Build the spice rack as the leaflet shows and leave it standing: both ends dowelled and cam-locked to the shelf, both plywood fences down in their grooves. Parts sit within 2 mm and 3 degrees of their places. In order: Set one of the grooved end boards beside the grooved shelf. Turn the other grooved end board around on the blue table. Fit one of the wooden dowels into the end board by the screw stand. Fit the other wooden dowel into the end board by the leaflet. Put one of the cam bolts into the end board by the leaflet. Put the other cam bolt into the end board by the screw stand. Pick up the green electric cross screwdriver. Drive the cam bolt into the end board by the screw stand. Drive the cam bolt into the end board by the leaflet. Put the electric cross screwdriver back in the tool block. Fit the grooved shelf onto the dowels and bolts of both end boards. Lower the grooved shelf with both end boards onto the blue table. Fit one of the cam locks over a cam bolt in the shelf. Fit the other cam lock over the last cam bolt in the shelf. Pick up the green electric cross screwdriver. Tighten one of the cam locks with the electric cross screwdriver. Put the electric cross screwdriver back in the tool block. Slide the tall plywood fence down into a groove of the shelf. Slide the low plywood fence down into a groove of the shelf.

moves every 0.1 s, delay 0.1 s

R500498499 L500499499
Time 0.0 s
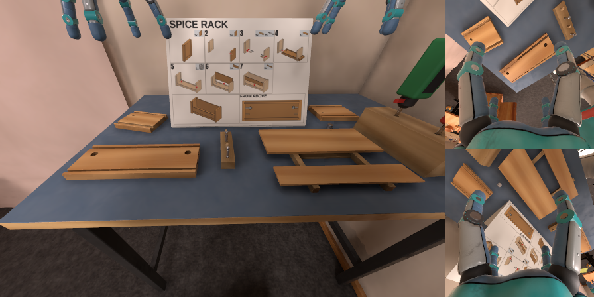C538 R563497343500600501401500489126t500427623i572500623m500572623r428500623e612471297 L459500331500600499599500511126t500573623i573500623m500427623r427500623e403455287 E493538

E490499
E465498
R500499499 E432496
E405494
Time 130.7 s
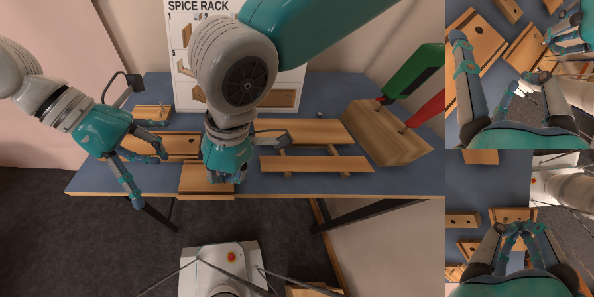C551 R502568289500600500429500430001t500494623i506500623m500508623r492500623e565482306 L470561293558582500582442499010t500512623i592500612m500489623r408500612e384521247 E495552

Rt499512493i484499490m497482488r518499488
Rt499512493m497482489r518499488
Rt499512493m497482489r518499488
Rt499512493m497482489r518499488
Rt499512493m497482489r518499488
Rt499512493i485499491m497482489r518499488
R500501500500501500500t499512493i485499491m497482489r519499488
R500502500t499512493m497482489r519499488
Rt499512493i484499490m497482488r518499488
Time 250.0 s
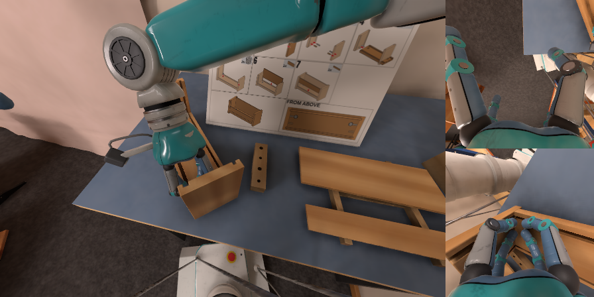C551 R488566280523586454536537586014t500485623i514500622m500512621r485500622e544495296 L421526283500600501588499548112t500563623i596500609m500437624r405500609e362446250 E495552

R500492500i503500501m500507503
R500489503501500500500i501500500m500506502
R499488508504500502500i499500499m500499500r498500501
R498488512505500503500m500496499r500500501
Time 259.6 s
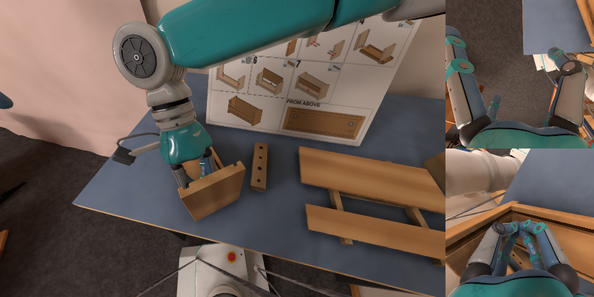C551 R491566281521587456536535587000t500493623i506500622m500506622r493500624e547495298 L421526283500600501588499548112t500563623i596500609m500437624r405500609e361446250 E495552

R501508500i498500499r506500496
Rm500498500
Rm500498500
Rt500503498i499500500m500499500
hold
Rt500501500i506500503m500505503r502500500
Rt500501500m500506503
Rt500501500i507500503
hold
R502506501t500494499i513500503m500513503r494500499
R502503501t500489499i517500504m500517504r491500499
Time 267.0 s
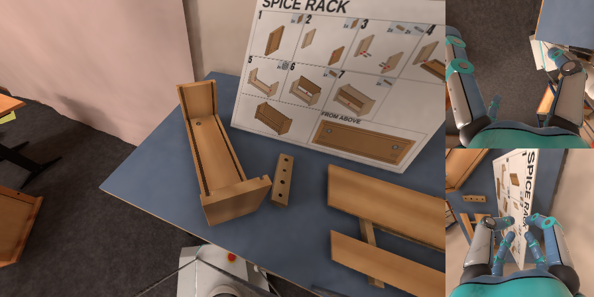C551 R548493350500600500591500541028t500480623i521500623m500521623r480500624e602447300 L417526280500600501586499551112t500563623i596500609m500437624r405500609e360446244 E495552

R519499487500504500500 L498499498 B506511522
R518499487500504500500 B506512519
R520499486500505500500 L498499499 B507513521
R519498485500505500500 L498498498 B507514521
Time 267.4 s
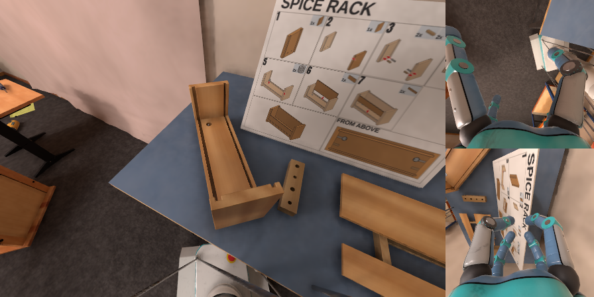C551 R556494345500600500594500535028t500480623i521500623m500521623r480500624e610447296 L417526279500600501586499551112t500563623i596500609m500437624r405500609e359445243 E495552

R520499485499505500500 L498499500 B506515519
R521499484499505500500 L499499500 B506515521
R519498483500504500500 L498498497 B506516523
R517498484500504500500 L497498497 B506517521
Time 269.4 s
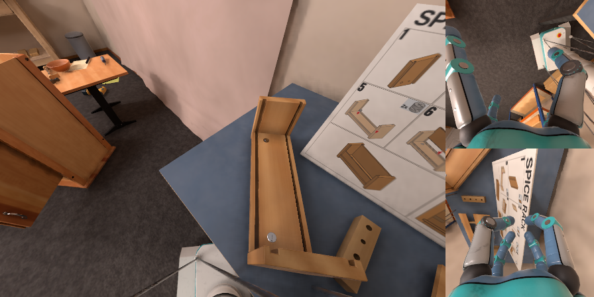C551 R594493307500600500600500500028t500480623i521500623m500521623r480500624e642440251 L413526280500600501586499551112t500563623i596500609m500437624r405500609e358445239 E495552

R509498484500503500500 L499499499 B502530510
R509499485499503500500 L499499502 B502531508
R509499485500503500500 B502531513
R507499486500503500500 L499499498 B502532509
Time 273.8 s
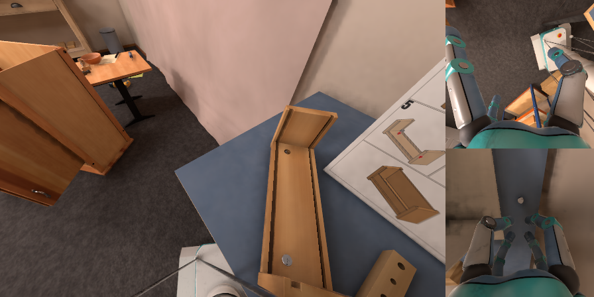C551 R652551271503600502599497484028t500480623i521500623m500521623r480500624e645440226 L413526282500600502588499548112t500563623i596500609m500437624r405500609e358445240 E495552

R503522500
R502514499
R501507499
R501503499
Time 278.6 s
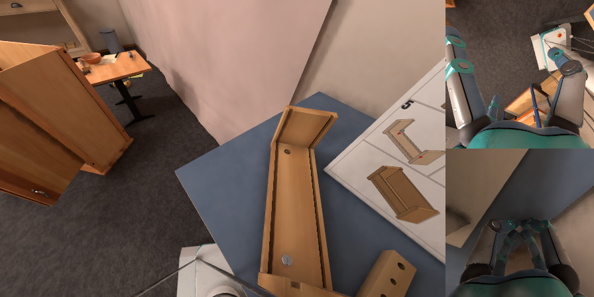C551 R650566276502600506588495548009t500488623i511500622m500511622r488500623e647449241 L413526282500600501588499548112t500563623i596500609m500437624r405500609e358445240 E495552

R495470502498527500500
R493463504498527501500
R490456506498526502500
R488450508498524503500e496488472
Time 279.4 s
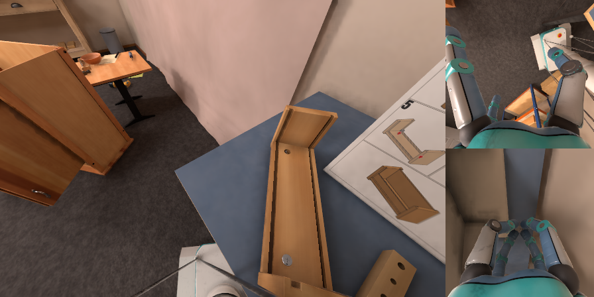C551 R642529283500600500599500483009t500488623i511500622m500511622r488500623e644438222 L413526282500600502588499548112t500563623i596500609m500437624r405500609e358445240 E495552

R482450519
R479454520500498500500
R473459520500496500500
R465467521500493500500
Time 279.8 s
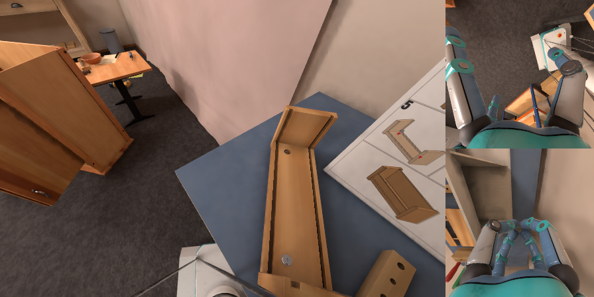C551 R633508291500600501599500485010t500488623i511500623m500511622r488500623e644437221 L413526282500600502588499548112t500563623i596500609m500437624r405500609e358445240 E495552

R458474522500489501500
R453481521502482502500
R450486518504477503500
R448490514504475503500
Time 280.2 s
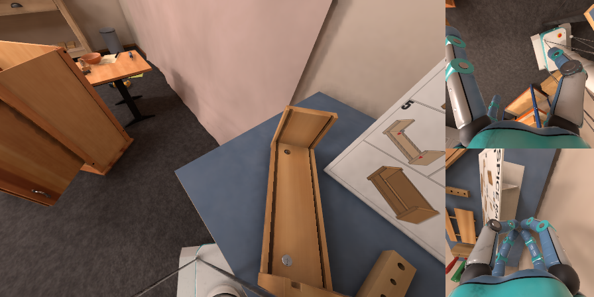C551 R614498301498600502600502507010t500488623i511500623m500511622r488500623e645438232 L413526282500600501588499548112t500563623i596500609m500437624r405500609e358445240 E495552

R448494510503475503500
R447500503502478502500
R446504497500481500500
R446507493499482498500e486499543
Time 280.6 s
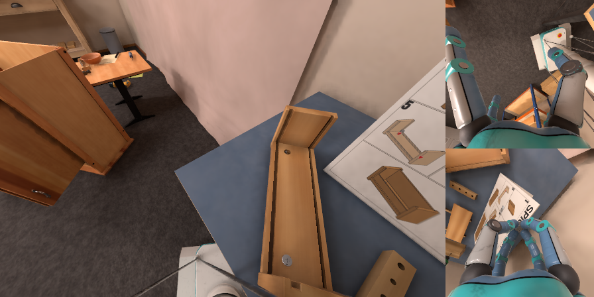C551 R590497304494600505591503541010t500488623i511500623m500511622r488500623e643438247 L413526282500600502588499548112t500563623i596500609m500437624r405500609e358445240 E495552

R445508493500482498500e481500547
R446508497500484499500e476503550
R447511502499487499500i491499495r510499495e469505553
R448513509499490499500
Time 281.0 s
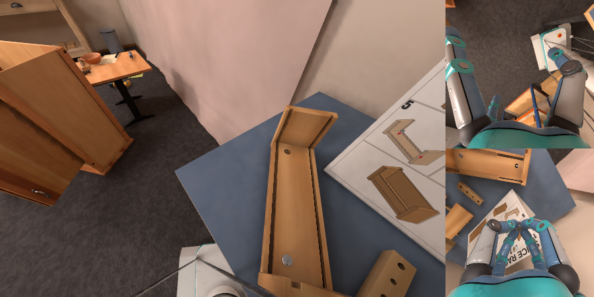C551 R566501303496600502578501563010t500488623i511500623m500511622r488500623e635439268 L413526282500600502588499548112t500563623i596500609m500437624r405500609e358445240 E495552

R448513515499491499500i491499495r510499495
R449514518499492499500i491499496m500492497r510499495
R452514517500493499500i491499496r510499495
R461511513500495499500i491499495r510499495
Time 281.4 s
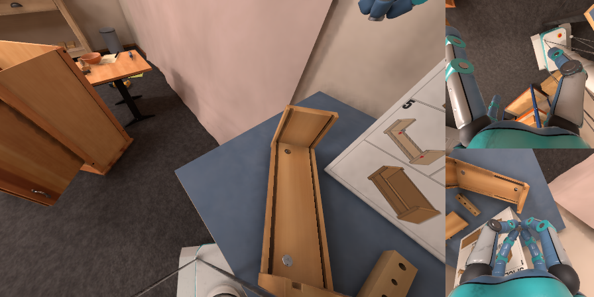C551 R543507310499600500569501573010t500488623i511500623m500511623r488500623e617443290 L413526282500600502588499548112t500563623i596500609m500437624r405500609e359445240 E495552

R472507509500496499500i491499495m500492496r510499495
R486503504i491499495r510499495
R496499501i491499495r510499495
R500498499i491499495r510499495
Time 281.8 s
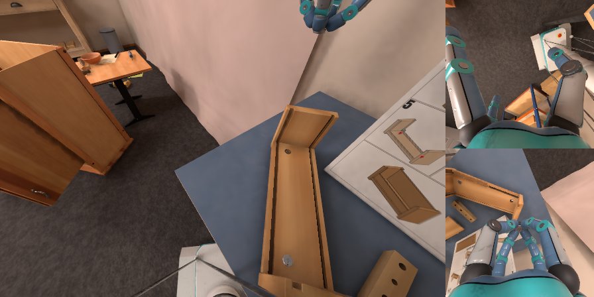C551 R533510314500600500565500576009t500488623i511500623m500511623r488500623e604446299 L413526282500600502588499548112t500563623i596500609m500437624r405500609e359445240 E495552

Ri491499495r510499495
Ri491499496r510499495 B500500499
Ri491498496r510498495 B498500491
Ri491498496r510498495 B494500477
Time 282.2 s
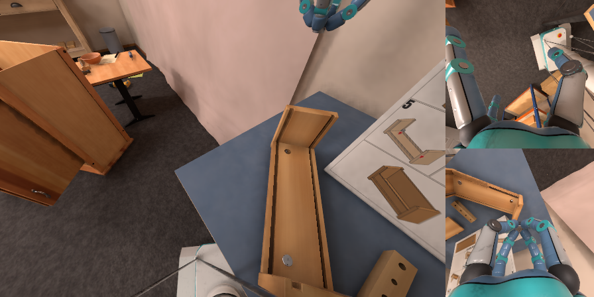C551 R533510314500600500565500576009t500488623i512500623m500511623r488500623e603446299 L413526282501600501587499548112t500563623i596500609m500437624r405500609e359445240 E495552

Ri491498495r510498495 B491500463
R502498497i491498495r510498495 L501498498 B488499451
Ri491498495r510498495 B486497441
Ri491498495r510498495 B485496433
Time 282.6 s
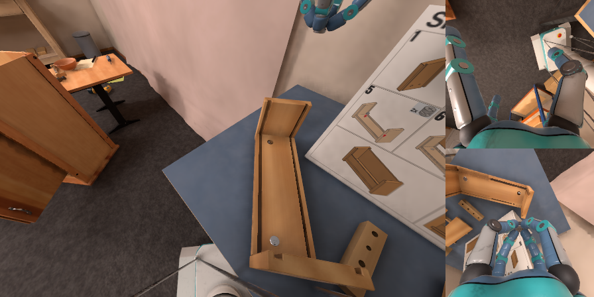C551 R534510313500600500565500576009t500488623i511500623m500511623r488500623e602446302 L413526282501600502588499548112t500563623i596500609m500437624r405500609e358445239 E495552

Ri491498495r510498495 L500499500 B484495428
Ri491498495r510498495 B485493428
Ri491498496r510498495 L500499500 B487491430
Ri491498496r509498495 B489490437
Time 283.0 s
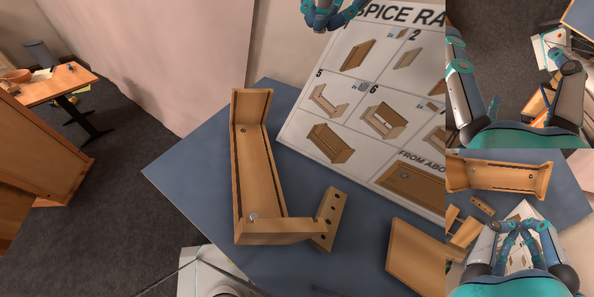C551 R533510313500600500565500576009t500488623i511500622m500511623r488500623e602446302 L413526282500600502587499548112t500563623i596500609m500437624r405500609e358445239 E495552

Ri491498496r509498495 B492489450
Ri491498495r509498495 B497487468
Ri491498495r509498495 L499499499
R499499502i491498495r509498495 L499499499
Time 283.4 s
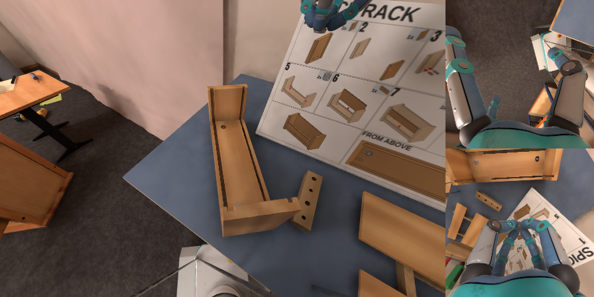C551 R534510313500600500565500576009t500488623i511500623m500511623r488500623e604446300 L413526282500600502588499548112t500563623i596500609m500437624r405500609e358445240 E495552

Ri491498496r510498496
R499498497i491498496r510498496
Ri491498496r510498496
Ri491498495r510498495 L500499501
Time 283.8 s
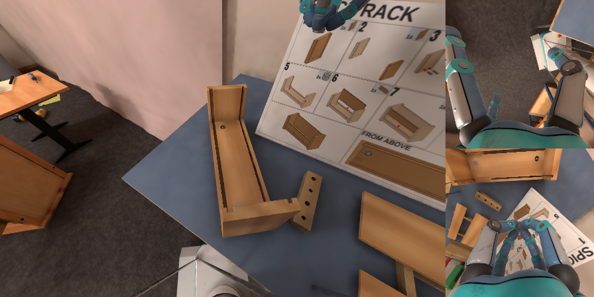C551 R533510314500600500565500576010t500488623i511500623m500511623r488500623e604446299 L413526282500600502588499548112t500563623i596500609m500437624r405500609e358445240 E495552

Ri491498495r510498495
Ri491498495r510498495
Ri491498496r510498495
R499500499i491498496r510498495 B500500500
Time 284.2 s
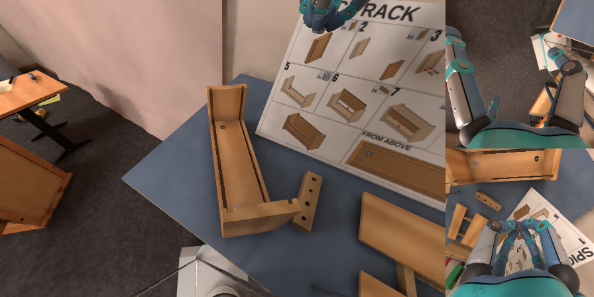C551 R533510314500600500565500576010t500488623i511500623m500511623r488500623e604446299 L413526282500600502588499548112t500563623i596500609m500437624r405500609e358445240 E495552

R491508497504500500500i491498496r510498495
R480519494508499501500i491498495r510498495
R469528490512498501500i491498495r510498495
R464535489514498501500i491498495r510498495
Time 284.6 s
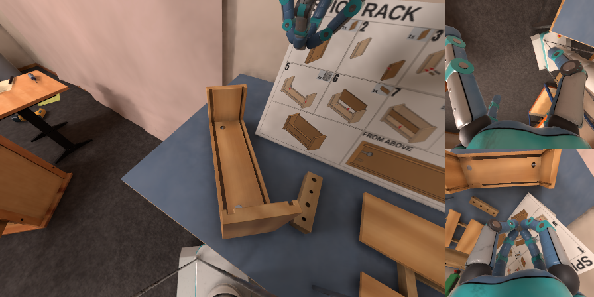C551 R527516312499600508565494576010t500488623i511500623m500511623r488500623e600448301 L413526282500600501588499548112t500563623i596500609m500437624r405500609e358445240 E495552

R462538490515498502500i491498496r510498495
R462538491515498502500i491498496r510498495
R466537493514498502500i491498496r510498495
R472536498513499502500i491498495r510498494e463527503
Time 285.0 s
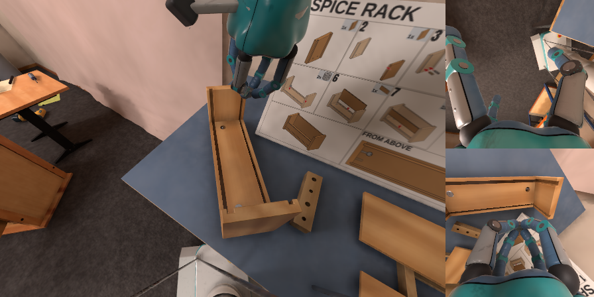C551 R510533309497596529562479575010t500488623i511500623m500511623r488500623e582458307 L413526282500600501588499548112t500563623i596500609m500437624r405500609e358445240 E495552

R481534507508499501500i491498495r510498494e475524500
R489532515i491498495r510498495e489521499
R495531520501500501500i491498495r510498495e495521498
R497530522i491498495r510498495e498519498
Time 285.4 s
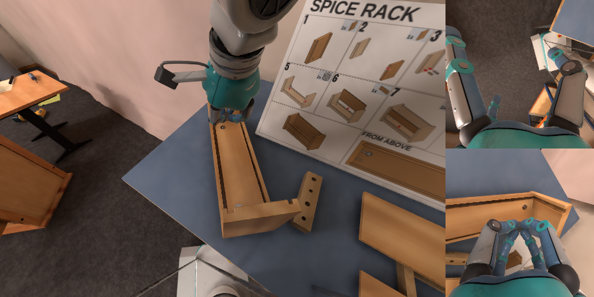C551 R503549314495592538562472573010t500488623i511500623m500511623r488500623e570469308 L413526282500600501588499548112t500563623i596500609m500437624r405500609e358445240 E495552

R498523518i491498496r510498495
R499516512i491498496r510498495
R499509506i491498496r510498495
R499504503500500500500i491498495r510498495
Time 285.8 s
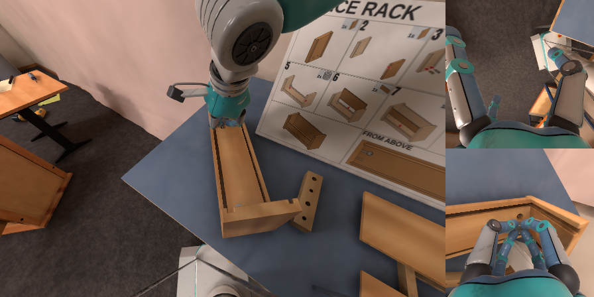C551 R502558321495592539562472573010t500488623i511500623m500511623r488500623e569476307 L413525282500600502588499548112t500563623i596500609m500437624r405500609e358445240 E495552

Ri491498495r510498495
Ri491498495r510498495
Rt500507497i491498496r510498495
Ri491498496r510498495
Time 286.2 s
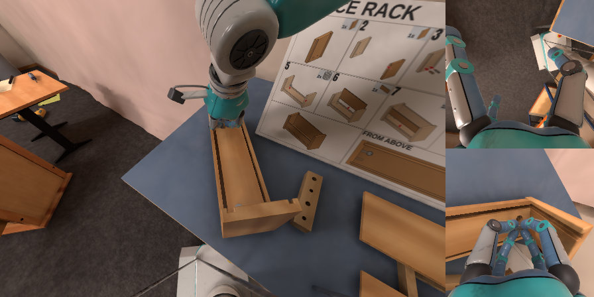C551 R502559322495592539562473573010t500488623i511500623m500511623r488500623e569477307 L413525282500600502588499548112t500563623i596500609m500437624r405500609e358445240 E495552

Ri491498496r510498495
Ri491498495r510498495
Ri491498495r510498495
Ri491498495r510498495
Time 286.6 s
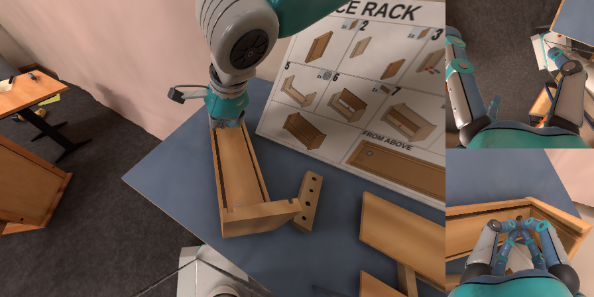C551 R502559322495592539562472573009t500488623i511500623m500511623r488500623e569477307 L413525282500600501588499548112t500563623i596500609m500437624r405500609e358445240 E495552

Ri491498495r510498495
R500502501i491498496r510498495
R500505503i491498496r510498495
R500507504i491498496r510498495
R500508504i491498495r510498495
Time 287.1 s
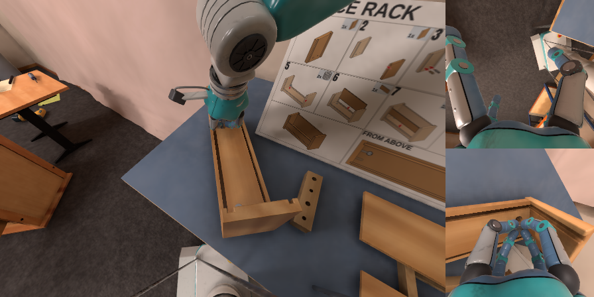C551 R502560322495592539562472573009t500488623i511500623m500511623r488500623e568478307 L413525282500600501588499548112t500563623i596500609m500437624r405500609e358445240 E495552

R500507502i491498495r510498495
R500504500i491498495r510498495
R500502500i491498496r510498495
R500501500i491498496r510498495
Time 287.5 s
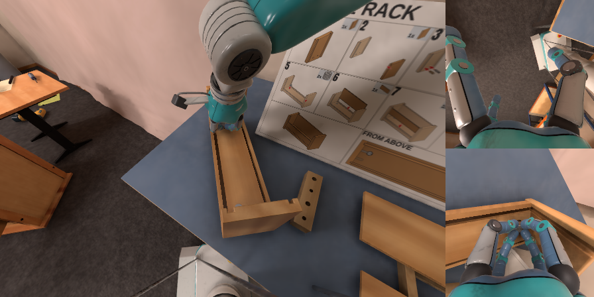C551 R502564324495592539562472573009t500488623i511500623m500511623r488500623e568480306 L413525282500600501588499548112t500563623i596500609m500437624r405500609e358445240 E495552

R500500499i491498496r510498495
R500500498i491498495r510498495
Ri491498495r510498495
Ri491498495r510498495
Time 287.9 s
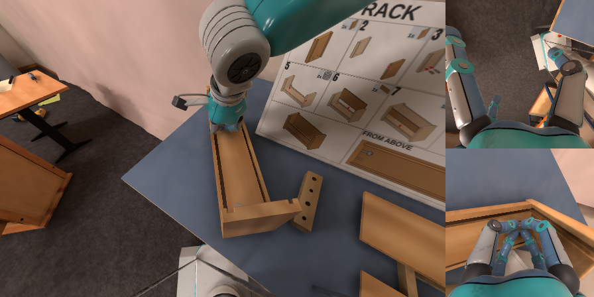C551 R502564324495592539562472573009t500488623i511500623m500511623r488500623e568481306 L413525282500600501588499548112t500563623i596500609m500437624r405500609e358445240 E495552

Ri491498495r510498495
Ri491498495r510498495
Ri491498495r510498495
Ri491498496r510498495
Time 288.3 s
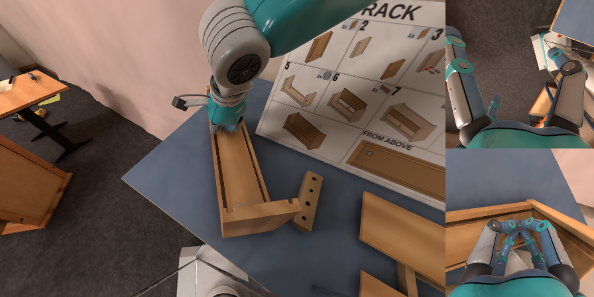C551 R502564324495592539562472573009t500488623i511500623m500511623r488500623e568481306 L413525282500600501588499548112t500563623i596500609m500437624r405500609e358445240 E495552

Ri491498496r510498495
Ri491498496r510498495
Ri491498495m501492496r510498495
Ri491498495m501492496r510498495
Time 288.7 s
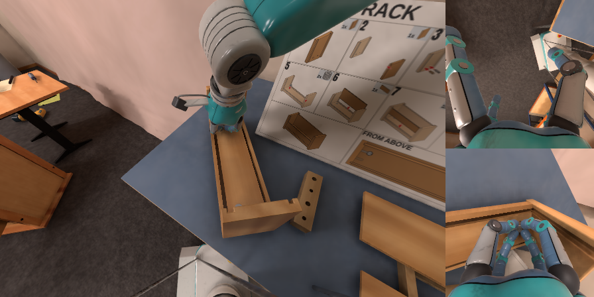C551 R502564324495592539562472573009t500488623i512500623m500511623r488500623e568481306 L413525282500600501588499548112t500563623i596500609m500437624r405500609e358445240 E495552

Rt500505497i492498496m501493497r508498496
Rt500502499i497499499m500497499r503499499
Rt500499500i501500500m500501500r499500500
Rt500498500i502500500m500502500r498500500
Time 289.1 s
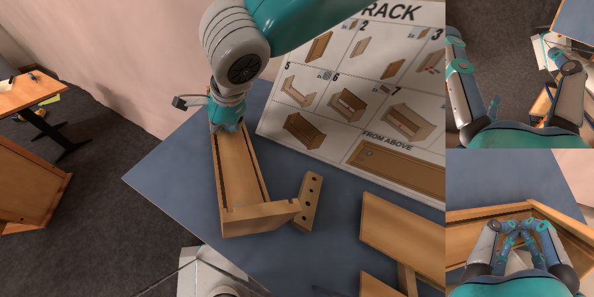C551 R502564324495592539562472573010t500488623i512500623m500512623r488500623e568481306 L413525282500600501588499548112t500563623i596500609m500437624r405500609e358445240 E495552

Rt500498500i502500500m500502500r498500500
Rt500498500
hold
Rr499500500
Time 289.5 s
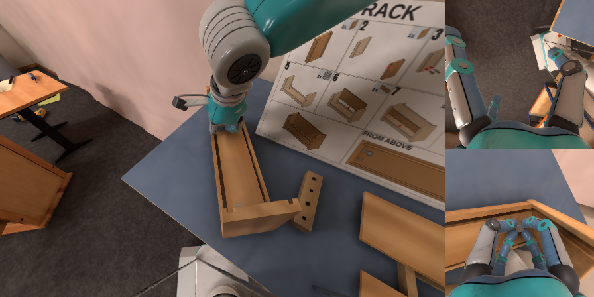C551 R502564324495592539562472573014t500486622i514500623m500514623r486500623e568481306 L413525282500600501588499548112t500563623i596500609m500437624r405500609e358445240 E495552

Rr498500500
Rr499500500
Rt500498501
R500497498
R501495497
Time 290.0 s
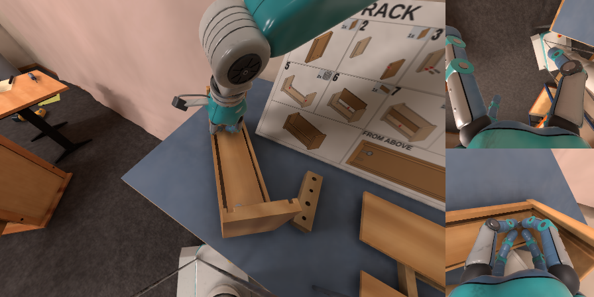C551 R502564324495592539562472573015t500486623i514500623m500514623r486500623e568481306 L413525282500600501588499548112t500563623i596500609m500437624r405500609e358445240 E495552

R501492496m500501500
R501489494t500501500i501500500r499500500
R500485492t500501500e500489502
R501483490
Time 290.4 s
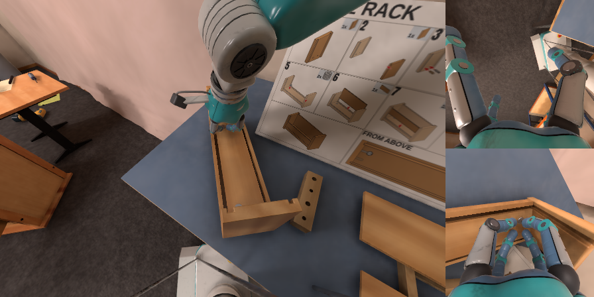C551 R502561321495592539562473573016t500485623i514500623m500514623r485500623e569479307 L413525282500600501588499548112t500563623i596500609m500437624r405500609e358445240 E495552

R502486491
R501490493
R500493496
hold
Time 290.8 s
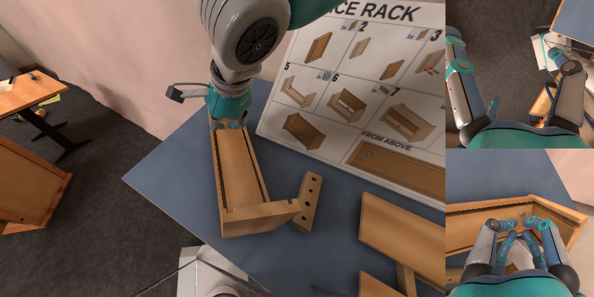C551 R502556318495592539562472573016t500485623i515500623m500515623r485500623e569475307 L413526282500600501587499548112t500563623i596500609m500437624r405500609e358445240 E495552

hold
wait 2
R500502503502500500500t500501500i499500500m500498500r501500500
R501505507503500500500t500504498i494500497m500493497r506500497
R501507510504501500500t500503500i497500500m500497500r503500500
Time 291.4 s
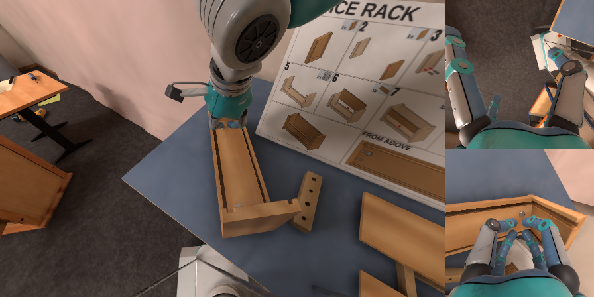C551 R502556319495592540562472573016t500485623i515500623m500514623r485500623e569475307 L413526282500600501588499548112t500563623i596500609m500437624r405500609e358445240 E495552

R501507511505501501500t500502499i496500499m500496498r503500499
R501507512505500501500t500504498i494500497m500493497r506500497
R502507511504500500500t500501500i499500500m500499500r501500500
R501507507503500500500t500503499i496500498m500496498r504500498
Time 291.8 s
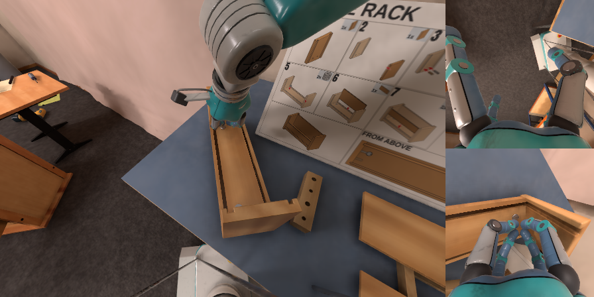C551 R503560324495589546563467570007t500489622i510500622m500509622r489500622e569478307 L413526282500600501588499548112t500563623i596500609m500437624r405500609e358445240 E495552

R500506503t500504498i494500497m500494497r506500497
R500505501t500499501i501500501m500500501r499500501e498503499
R500505499t500501500i497500499m500497499r503500500e497500500
R500504499t500500501i499500500m500499500r500500501e498501500
